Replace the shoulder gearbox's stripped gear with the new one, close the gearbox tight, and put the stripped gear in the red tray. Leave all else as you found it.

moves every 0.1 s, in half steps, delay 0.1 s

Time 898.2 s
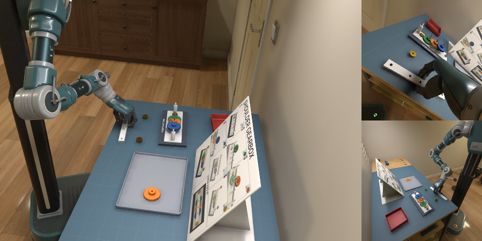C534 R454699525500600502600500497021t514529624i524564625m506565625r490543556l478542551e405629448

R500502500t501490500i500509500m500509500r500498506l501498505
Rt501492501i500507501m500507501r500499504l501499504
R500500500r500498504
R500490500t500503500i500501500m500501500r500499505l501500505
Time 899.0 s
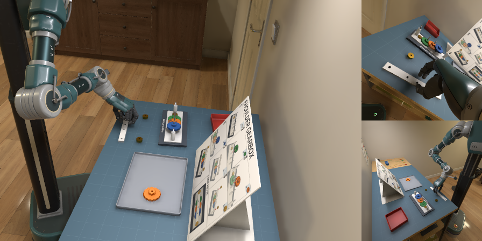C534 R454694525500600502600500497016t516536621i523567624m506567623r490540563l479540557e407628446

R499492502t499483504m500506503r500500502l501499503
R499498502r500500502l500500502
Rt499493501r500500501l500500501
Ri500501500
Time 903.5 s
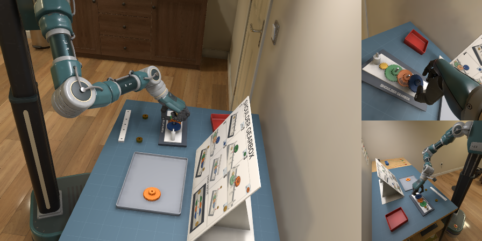C534 R505686514500600501600500497017t517524606i517570607m506543575r490540566l479539559e430624449

R498514499
R498528499498500499500
R497534501
R497528501
R497516501
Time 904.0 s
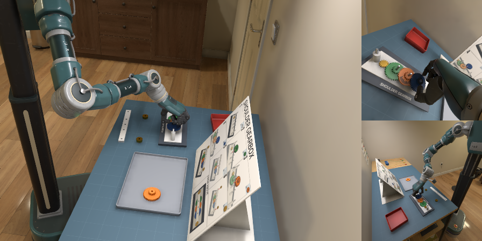C534 R505690514500600500600500497017t517524606i517570607m506543575r490540566l479539559e430626450

hold
hold
Rt501505500i500496500
hold
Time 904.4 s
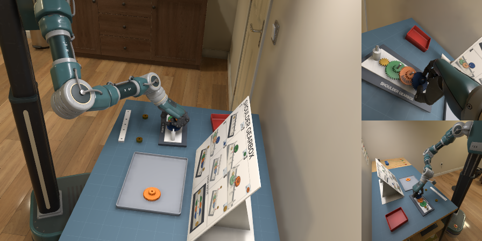C534 R505692514500600500600500497017t517524606i517569607m506543575r490540566l479539559e429626451

Ri501496501
Ri500496501
Rt500501500i500496500
Rt500502500i500495500
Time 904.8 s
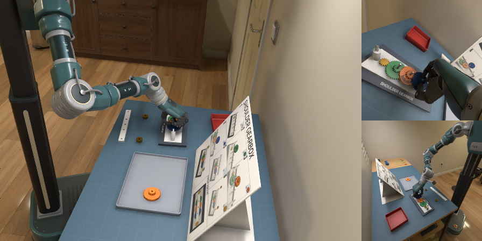C534 R505692514500600500600500497010t517529606i518564608m506543575r490540566l479539559e429626451

Rt500503500i500495500
Rt500499500i500500501
Rt500502499i500498499m500500499l500500499
Rt501506497i501495497m500500497r500500497l500500498
Rt501508497i501493497l501500497
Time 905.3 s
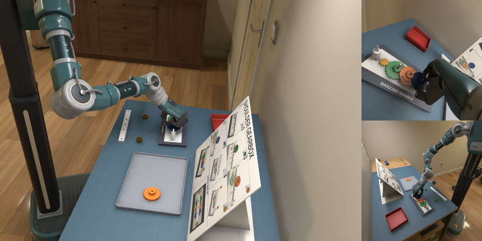C534 R505692514500600500600500497007t517530606i518562607m506543574r490540565l479539559e429626450

Rm500500497r500500497
R497490501i501492497m500500497r500500497l501500497
R499476502i501493497m500500497r500500497e508486491
R499462502t500505498i501494497m500500497r500500497l500500498e513480486
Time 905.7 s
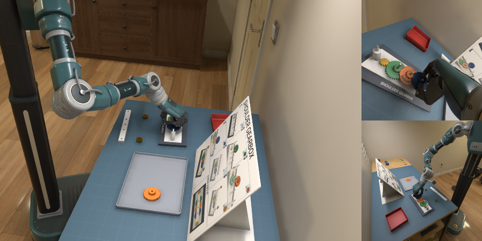C534 R504691514500600500600500497006t518531606i518561608m506543570r491540561l480539555e429626450

R499454502t500502499i501496498m500500497r500500497l500500498
R492444503t500503498i501495498m500500497l500501498
R481432505t500502499i501496498m500500497r499501499
R452440510m500501498l500501499
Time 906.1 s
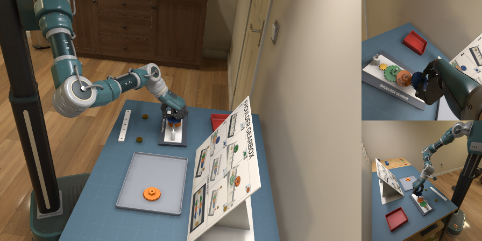C534 R503680514500600500600500497006t518531606i518562608m506543565r490540558l479540553e431621447

R421466517r499502500l500501500
R397490524t500503498i501495498m500501499r500502499l500501499
R391498526t500504498i501494497l500501499
R399514523t500505498i501493497r500501498e462506493
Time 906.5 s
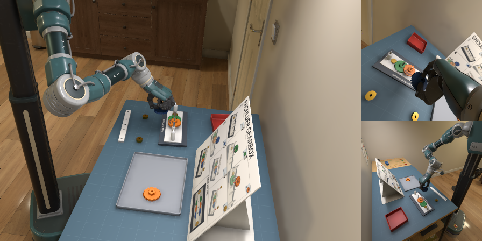C534 R485675518500600500600500497006t518532606i518562608m506545564r490542557l478541552e425620443

R416538519t500506497i501492496m500500499r500501499e463512500
R443560513t500507497
R473574508t500504498i501494497r500501499
R492578503t500502499i501496499
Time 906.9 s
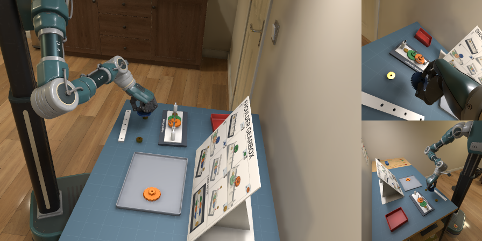C534 R474684520500600500600500497006t518532606i518561608m506545563r490543556l478541551e419623444

R499578502r499500500
R497566501t500503499i501495498
R497550501t500504498i501494497
R497530501t500505497i501493496
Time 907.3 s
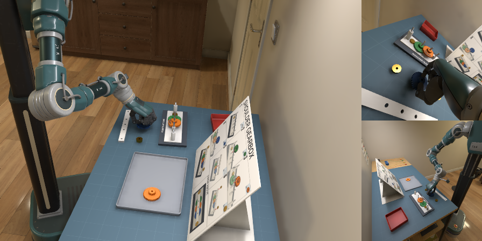C534 R473698520500600500600500497006t518531606i518562608m506545563r489543556l478541551e415628448

R497514501t500502499i500496498
hold
Ri501496498m500500501
hold
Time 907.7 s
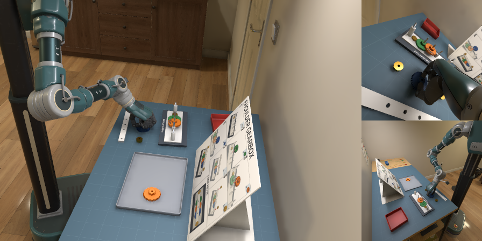C534 R473701520500600500600500497007t518531606i518561608m506545563r489543556l478541551e414629449

hold
hold
Rt500501499i500498499
Rt500500499i500499500
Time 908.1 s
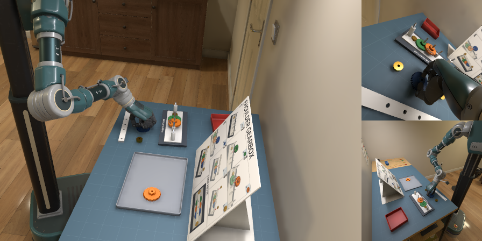C534 R473701520500600500600500497007t518531607i518562608m506545564r489543556l478541551e414629449

Rt500499500i500501500
Rt500498500i500501500
Rt500497500i500502500
Rt500497500i500503500
Rt499494500i499507499m500499504r500500502l500499501
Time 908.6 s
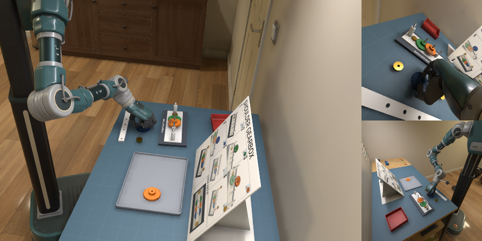C534 R473701520500600500600500497010t518529606i518564608m506545564r489543556l478541551e414629449

Rt499496500i499506500m500499507r501497504l501498505
Rm500499507r501498506
Ri500501500m500500505r500499503
R499490502m500500503r500500502l500500502
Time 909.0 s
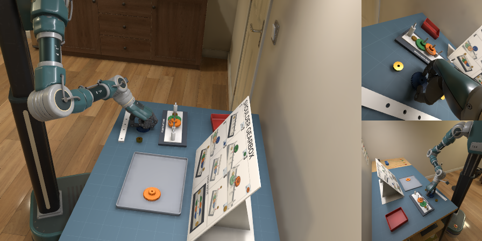C534 R473701520500600500600500497018t517524606i517570608m506543570r490540561l479539555e414629449

R499472502m500500502r500500502l500500502e511486489
R499446502e516476483
R499424502m500500501r500500502l500500502e520470478
R506410502r500500502
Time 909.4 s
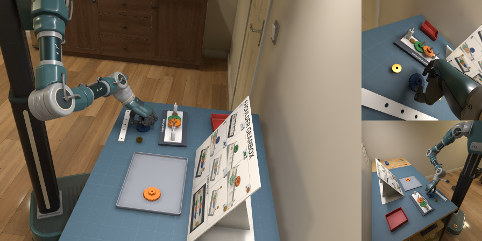C534 R473696520500600500600500497018t517524606i517570608m506543573r490540563l479539558e416627447

R518408503r500500502
R545428506
R577462509
R599488512
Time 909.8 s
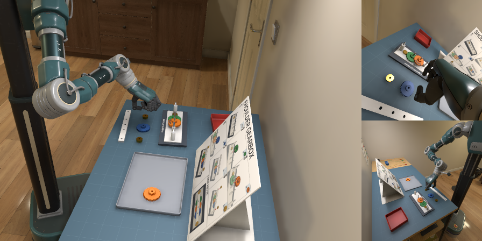C534 R477679521500600500600500497018t517524606i517570608m506543574r490540566l478539559e421623445

R606498510e554512532
R596510508
R579532507
R552550507
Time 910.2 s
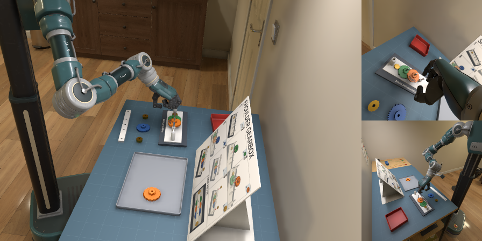C534 R498678523500600500600500497018t517524606i517570608m506543574r490540566l478539559e431626451

R523552503
R502540501
hold
hold
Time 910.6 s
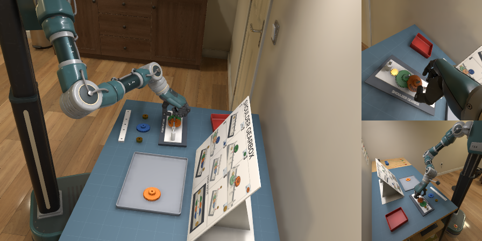C534 R505688523500600500600500497018t517524606i517570608m506543574r490540566l478539559e433630456

hold
hold
R497514503
R497528503
R497534501
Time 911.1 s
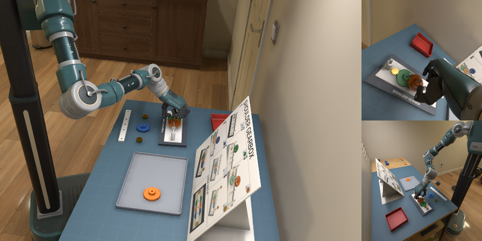C534 R505689523500600500600500497018t517524606i517570608m506543574r490540566l478539559e432630456

R498528499
R497516501
hold
hold
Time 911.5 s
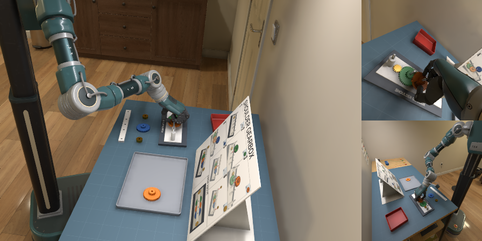C534 R505695523500600500600500497018t517524606i517570607m506543574r490540566l478539559e431632458

Rt501505500i500496501
hold
Ri500496500
Ri500495500
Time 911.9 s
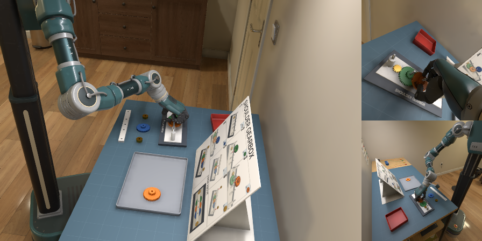C534 R505694523500600500600500497012t517528606i517567607m506543574r490540566l478539559e431632458

Rt500501500
Rt500502500i501496500
Rt500503500i501496500
Rt500499500i500500501
Rt500502499i500498499m500500499
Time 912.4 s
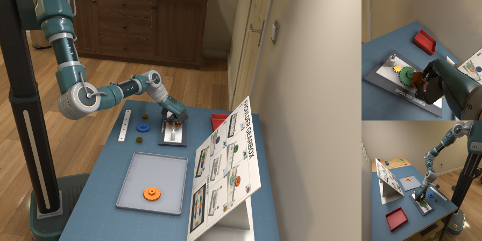C534 R505695523500600500600500497008t517530606i518562607m506543574r490540566l478539559e431632458

Rt500505498i500495498m500500497r500500497l501500498
Rt501508497i501493497
Rm500500497r500500497l501501497
R497490501t501508497i502492497m500500497r500500497
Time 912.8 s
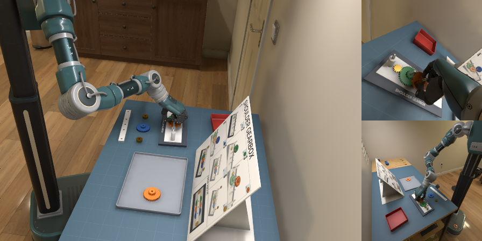C534 R505695523500600500600500497006t517531606i518562607m506543572r490540564l479539558e431632458

R497474501m500500497r500500497l500500498
R499460502i501491496m500500497r500500497l500500498
R499454502e514482487
R497446501m500500497r500501497l500501498
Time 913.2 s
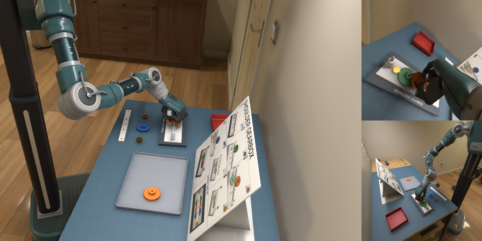C534 R505691523500600500600500497006t518532606i519562608m506543568r490540560l479540555e432631457

R497432503
R482434523m500500497l500501498
R455452555m500501498r499501498l500501498
R433476582
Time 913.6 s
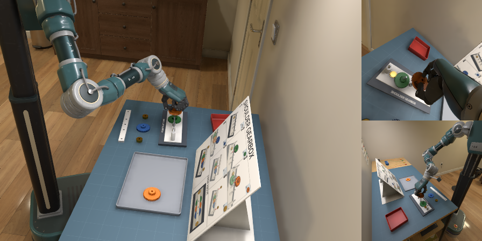C534 R504679524500600500600500497006t518532606i518562608m506543565r490541558l479541553e434628455

R425490594e497548559
R425498594e496548566
R425500594e494548571
R425508590e487546573
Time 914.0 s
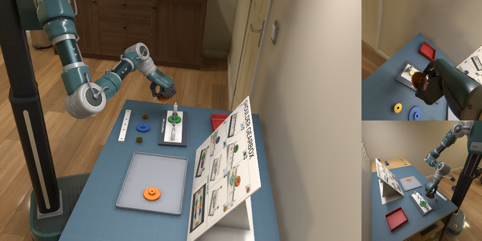C534 R490676542500600500600500497006t518532606i518562608m506544563r490542556l478542551e434637466

R429524585e481542570
R447548564e476532551
R470570535e475518524
R490582509e477508503
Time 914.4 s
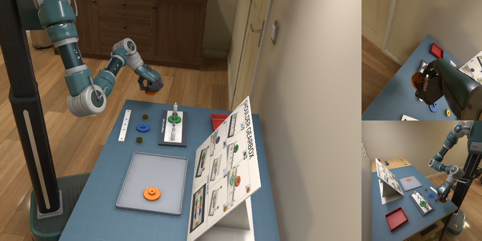C534 R477680558500600500600500497006t518532606i518562608m506544563r490542556l478542551e430646480

R498586499e482504497
R500574500e487504499
R497556501
R497534503
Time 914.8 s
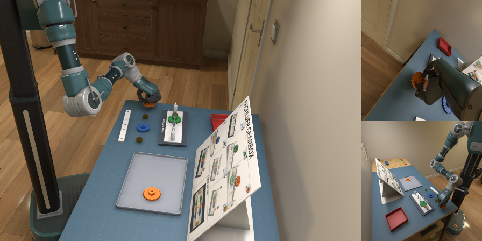C534 R476698559500600500600500497006t518532606i518562608m506544563r490542556l478542551e426647480

R497516501
hold
hold
hold
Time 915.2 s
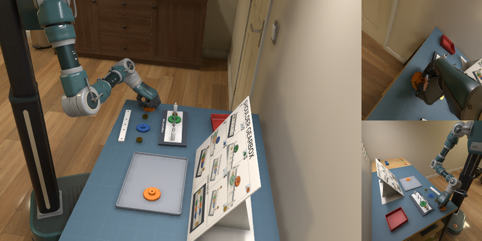C534 R476701559500600500600500497006t518532606i518562608m506544563r490542556l478542551e425648481

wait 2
Re490504504
Re467512512
R497500503e446520520
Re437520526
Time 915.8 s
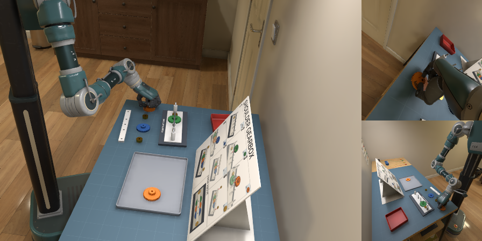C534 R476701559500600500600500497006t518532606i518562608m506544563r490542556l478542551e423649481

R497500501500502500500e444516524
Re468508515
hold
hold
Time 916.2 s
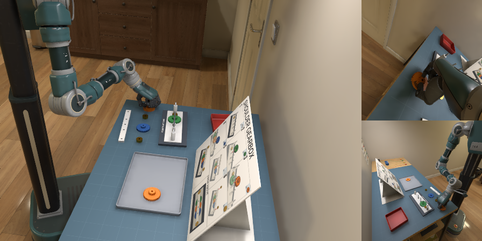C534 R476701559500600500600500496006t518532606i518562608m506544563r490542556l478542551e412652486

Rt500505498i501494497r500501500
Rt500501500i500498500r500501500
Rt500499500i500501500r500499500
Rt500498500i500502500r500499500
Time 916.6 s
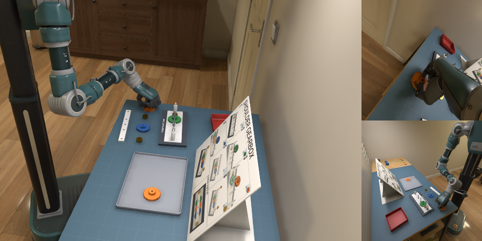C534 R476701559500600500600500496007t518531606i518562608m506544563r490542556l478542551e412652486

Rt500498500i500502500
Rt500497500i500502500
Rt499494501i499507500m500499503r500499502l500499501
Rt499495500i499508500m500500506r500501504l501497503
Rt499496500i499507500m500500506r500499505l501498505
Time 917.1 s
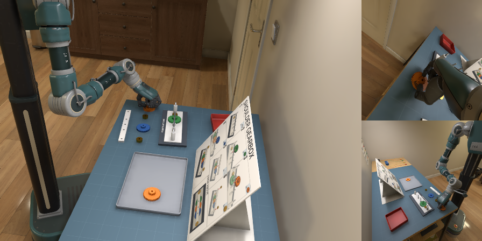C534 R476701559500600500600500496013t518527607i518566607m506544564r490541557l478541551e412652486

Ri499504500m500500506l500499503
R497492501m500500505r500500502l500500502
R498472499500498500500t500502499i499500500r500500505l500500504
R499450493499498497500t500506499i501495499m499500500r500500503l501500502
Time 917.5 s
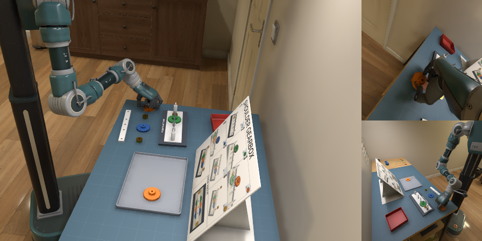C534 R476701559500600500600500496020t517523607i517573607m506544572r490540562l478539556e412652486

R500434470498498495500t500501500i500500501m500499500l501500501
R500436444497500492500i500499500m500500501r500500501l500500501
R502456412497500486500t500497500
R504480393496500483500i500499500e478452393
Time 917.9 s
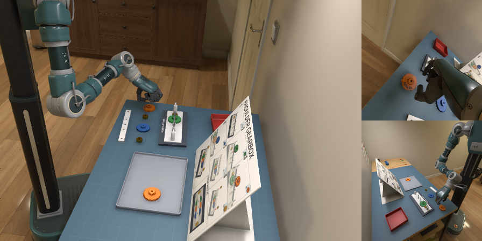C534 R476690553503600499600497497017t517525606i517571608m506543573r490540565l479539558e412650480

R504490382497500481500t500499500e477438384
R507490381497500481500e477428386
R506490383497500481500e475420394
R504492382496500483500e479410400
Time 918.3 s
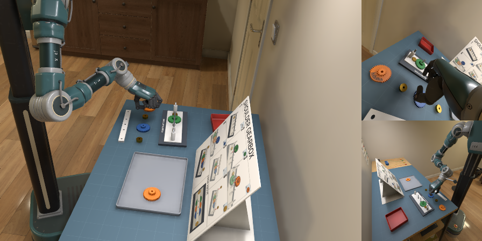C534 R478686531515599498599485497018t517524606i517570608m506544574r490540566l478539559e408639458

R505494380497500488500
R507496381498500490500
R509496382
R509498382e508388436
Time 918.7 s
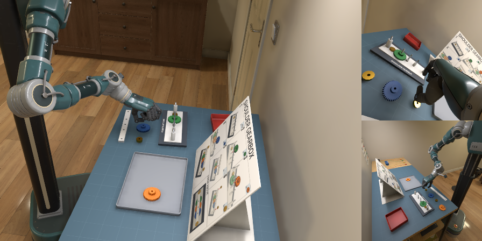C534 R480685506524597496597476498018t517524606i517570608m506544574r490540566l478539559e404620440

R509500382e519384445
R510502383500502504500e524390458
R510504383501500509500
R512506384502500512500e493426480
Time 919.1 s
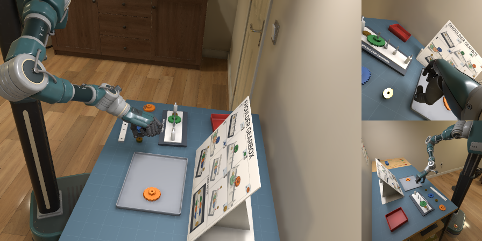C534 R482685482524597496597476498018t517524606i517570608m506544574r490540566l478539559e407597428

R510508383500500515500e448474493
R509508380501502518500e423508502
R509506387502502516500e437516506
R510506394503500514500e468508504
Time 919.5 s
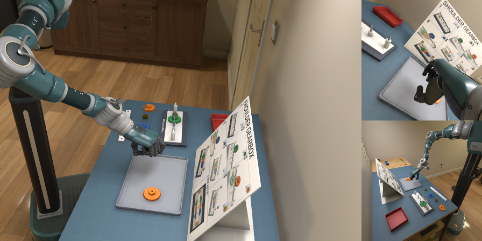C534 R485687459513599498599486498018t517524606i517570608m506544574r490540566l478539559e400589426

R510508404501500513500e493502501
R510510411501500513500e514494497
R507518427502500512500e525498498
R506532450501500509500e532512501
